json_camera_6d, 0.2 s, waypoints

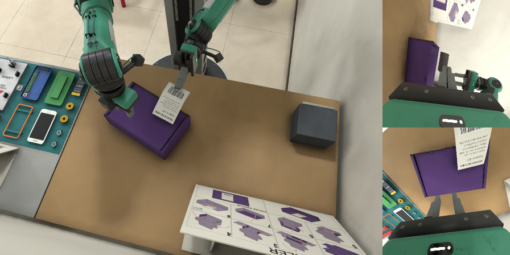R -191 -52 794, 2 38 92, 84 49 -22, 30. L -39 -129 862, -31 90 -30, -4 -33 -94, 0. Base. Camera 876, -2 -38 -93
{"right": {"position": [-0.191, -0.052, 0.794], "rotation": [0.543, -0.780, 0.313, 0.840, 0.495, -0.225], "gripper": 0.030}, "left": {"position": [-0.039, -0.129, 0.862], "rotation": [0.951, 0.277, -0.140, -0.044, -0.325, -0.945], "gripper": 0.000}, "base": [0.000, 0.000, 0.000]}

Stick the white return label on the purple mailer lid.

{"right": {"position": [-0.191, -0.052, 0.794], "rotation": [0.543, -0.780, 0.313, 0.840, 0.495, -0.225], "gripper": 0.030}, "left": {"position": [-0.093, -0.122, 0.861], "rotation": [0.936, 0.316, -0.154, -0.046, -0.325, -0.945], "gripper": 0.000}, "base": [0.000, 0.000, 0.000]}
